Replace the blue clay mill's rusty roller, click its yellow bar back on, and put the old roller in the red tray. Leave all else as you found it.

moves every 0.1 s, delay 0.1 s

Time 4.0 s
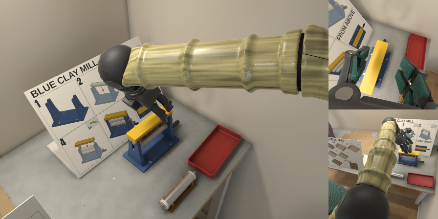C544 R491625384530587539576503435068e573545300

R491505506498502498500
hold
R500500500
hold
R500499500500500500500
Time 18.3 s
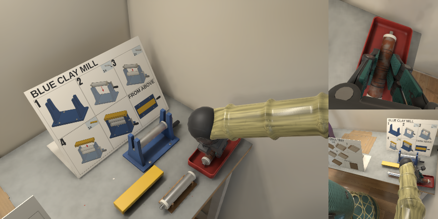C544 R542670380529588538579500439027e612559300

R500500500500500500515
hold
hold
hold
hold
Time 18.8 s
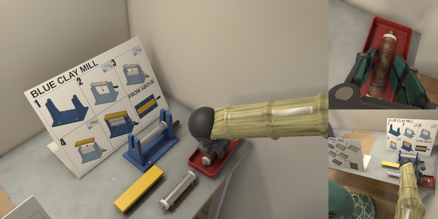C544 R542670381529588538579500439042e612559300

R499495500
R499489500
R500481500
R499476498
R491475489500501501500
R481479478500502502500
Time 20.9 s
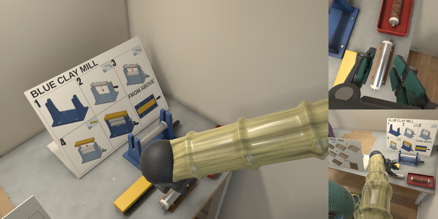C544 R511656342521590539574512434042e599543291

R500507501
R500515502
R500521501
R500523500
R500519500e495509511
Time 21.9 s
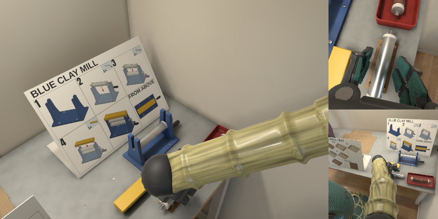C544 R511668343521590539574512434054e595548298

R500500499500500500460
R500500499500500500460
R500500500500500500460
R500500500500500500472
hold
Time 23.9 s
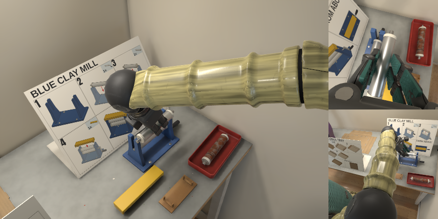C544 R493637379524587542574511433027e581546300

R491504516
R497504506502500500500
R499502501
hold
hold
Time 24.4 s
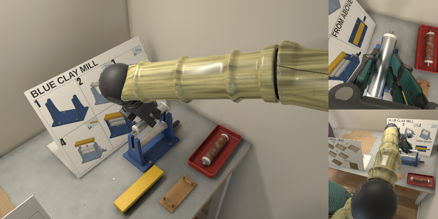C544 R489638385525586544574513434027e575549304

hold
hold
R500506499
R500513499
R499510498
R497503497500499500500
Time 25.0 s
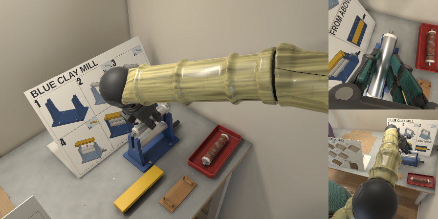C544 R489642385525586544574512434027e574551305

R498500498497499502500
R500502500495500505500
R501504500496500504500
R501505500
R500510500
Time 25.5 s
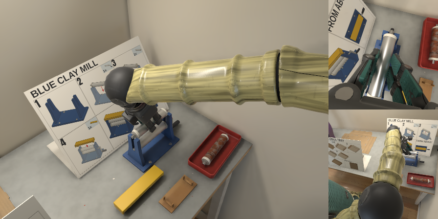C544 R490643385520590540574513434027e577553306

R500514500
R500514500
R500511500
R500506499
hold
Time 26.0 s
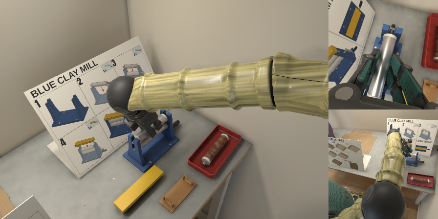C544 R490650385521589540574513434027e576555308

hold
hold
R500501500499500500540
R500501500499500500540
R500500500500500500538
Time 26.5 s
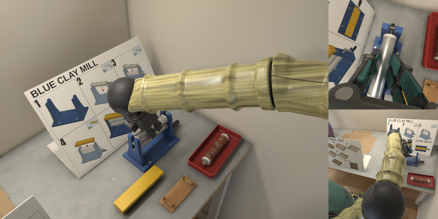C544 R490650385521590539574512434039e576556308

hold
hold
hold
R499497500
R499491500
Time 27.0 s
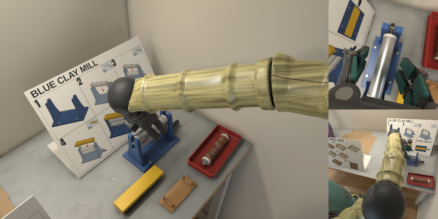C544 R490650385521590539574512434068e576555308

R500482500
R500473500
R499469492500500499500
R496471478499500498500
R494479465498500497500
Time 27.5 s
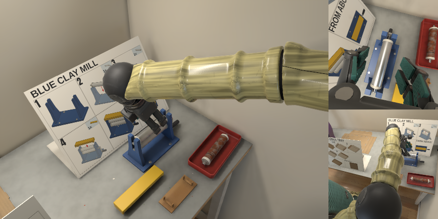C544 R489637381522590539574511434068e577549303

R493490456498500497500
R492502451498500497500
R492509451498501497500
R493517454498501497500
R494527460498500497500e488499500
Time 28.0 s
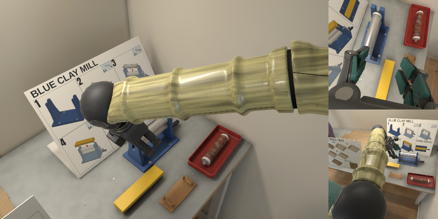C544 R485638356527589537574505433068e574541296

R495536470498500497500e486506507
R497541483498500497500
R499537492498500497500
R500527496
R500515498
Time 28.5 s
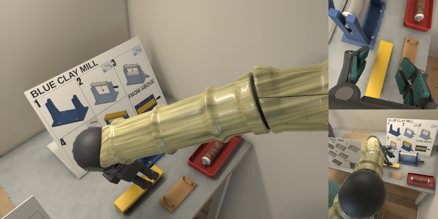C544 R484656347531589534574500433068e567545300

R500506499
R500501500499500500500
R500500500
hold
hold
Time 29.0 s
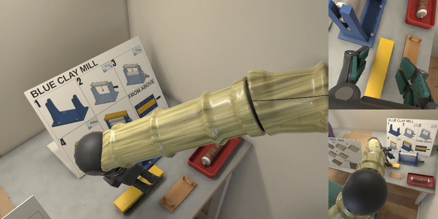C544 R484658347531589534574499433068e567546301

R502507503
R505514505
R504522505
R502524502
R500521500
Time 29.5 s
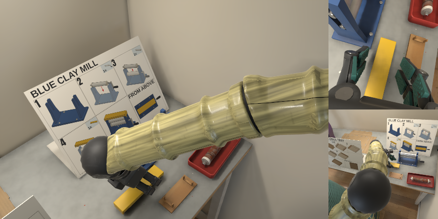C544 R485667349531589534574499433068e565550304

R500514499
R500507499
R500502500
hold
hold
R500499500500500500460
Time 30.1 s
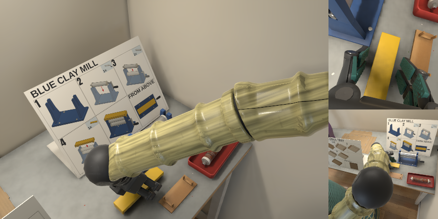C544 R485671348531589534574499433068e564551306

R500499500500500500460
R500500500500500500460
R500500500500500500460
R500500500500500500490
R500500500500500500490
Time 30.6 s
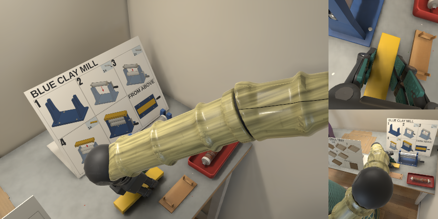C544 R485671349531589534574499433039e564551306

R500499500500500500490
R500495500
R499489500
R499479500
R500469502501500500500
R501460505
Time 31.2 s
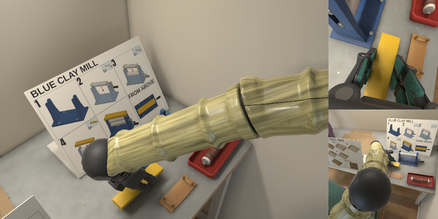C544 R485662349531589534574500433039e567548302

R502454509501500499500
R502453516
R504456523501501499500e509494493
R505464532
R506471539501500499500
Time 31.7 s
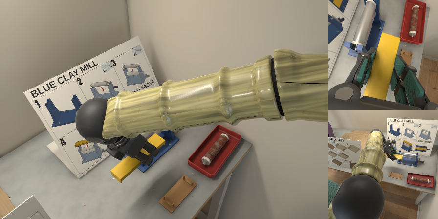C544 R487640357532588535574500433039e572543297

R507481545
R508490547501500499500
R508501547502500499500
R507507542
R504510530502499499500
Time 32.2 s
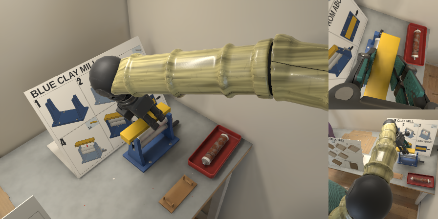C544 R491634384533587535574499432039e571549303

R502510517
R501506507
hold
hold
hold
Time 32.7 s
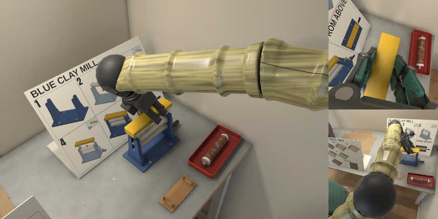C544 R492637388534587537574500433039e570551305

R500506500
R500511500499500501500
R500513500
R500512500
R501507501
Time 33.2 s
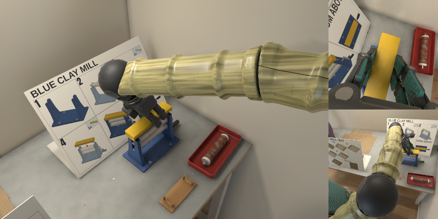C544 R492642389533587536574500433039e570553307

R502502503
R502501503498500502500
R501504501496500503500
R500509500
R499511499499500501500
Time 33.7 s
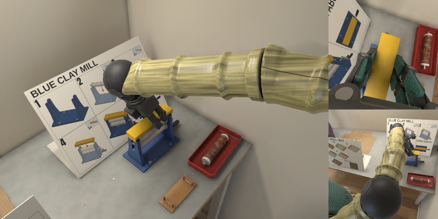C544 R493645389530590532574500433039e572556309

R499508499
R499507499
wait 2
R500504500
R500501500
R500499500
R499497500
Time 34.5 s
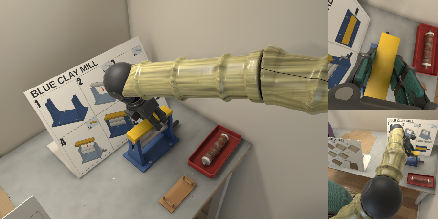C544 R493645389530589533574500433039e572556309

hold
hold
R499497500499500500540
R499497500499500500540
R500499499499500500536
R500501499
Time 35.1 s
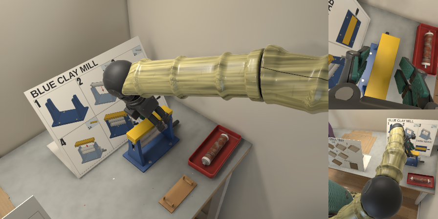C544 R492644389530590533574500433080e572556309

hold
hold
R500496500
R500490500
R501480497
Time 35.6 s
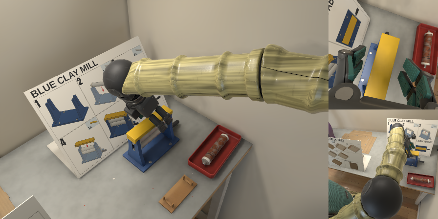C544 R493642389530590532574499433080e572555308

R502469494
R504462488
R507460482
R509463478
R510468475500500500500
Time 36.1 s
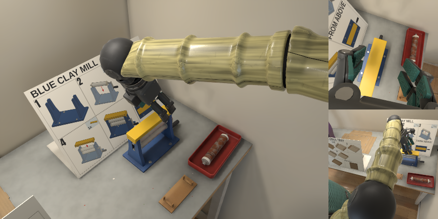C544 R495623382530590533574500433080e577546300

R509476478
R506484484
R503492491
R501496496
hold
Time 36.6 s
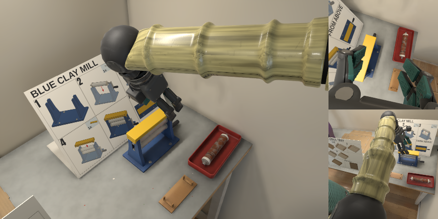C544 R498615374530590533574500433080e582541294

hold
hold
hold
hold
hold
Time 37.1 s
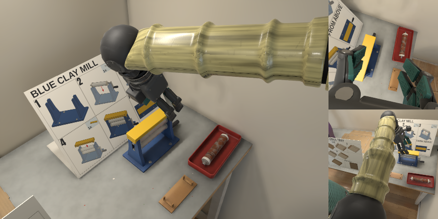C544 R498616374530590533574500433080e582541294

hold
hold
hold
hold
hold
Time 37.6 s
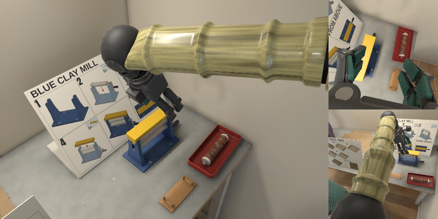C544 R498616374530590533574500433080e582541294

done
